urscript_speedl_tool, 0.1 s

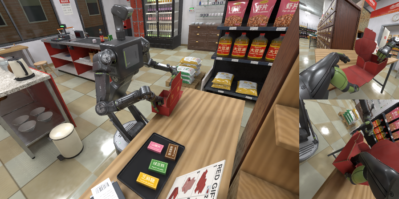R 21 635 807, 23 96 -14, 42 3 91, 6, tips 15 37 124, 23 59 125, 6 57 125, -11 43 55, -22 41 51. L 186 617 1152, -42 50 -76, -66 41 63, 84, tips 16 1 124, 24 -96 125, 6 -99 125, -10 -40 67, -21 -39 60. Base. Camera 1477, -4 56 83, 100 7 0

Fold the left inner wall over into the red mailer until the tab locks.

speedl(in_tool([-0.013, 0.000, -0.036, 0.00, 0.00, 0.00]), a=5) # right
rq_move(224) # right
set_thumb([-0.001, -0.023, 0.001]) # right
set_index([0.001, 0.022, 0.002]) # right
set_middle([0.008, 0.023, 0.003]) # right
set_ring([0.000, 0.000, 0.000]) # right
set_little([0.000, 0.000, 0.000]) # right
speedl(in_tool([0.008, 0.036, -0.042, 0.22, -0.21, 0.30]), a=5) # left
rq_move(90) # left
set_thumb([0.001, -0.059, -0.003]) # left
set_index([-0.001, 0.059, 0.002]) # left
set_middle([0.000, 0.053, 0.000]) # left
set_ring([0.000, 0.000, 0.000]) # left
set_little([0.000, 0.000, 0.000]) # left
set_base([0.000, 0.000, 0.00])
